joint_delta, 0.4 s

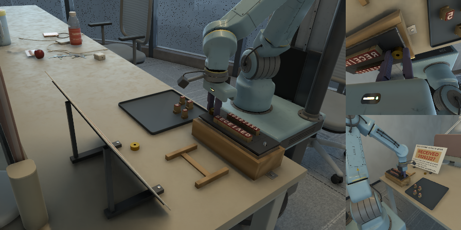R joints -72 28 -70 131 24 54 152, 395 103 835, -1 0 -100, -17 -98 0, 23. Torso joints 370. Camera 931 608 1211, -54 -69 -49, -80 59 5

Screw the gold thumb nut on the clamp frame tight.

R431634348512593636691496
